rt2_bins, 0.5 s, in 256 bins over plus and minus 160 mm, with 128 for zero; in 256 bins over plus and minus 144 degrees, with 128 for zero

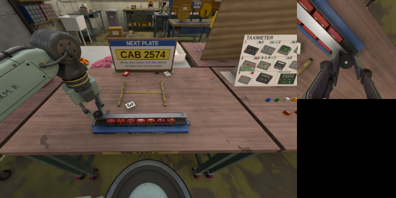R 493 211 91, 0 0 -100, -74 67 0, 30. Base. Head 0 45. Camera 237 0 420, 71 0 -71, 0 -100 0

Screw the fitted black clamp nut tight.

0 129 128 128 128 128 83 160 128 128 128 128 128
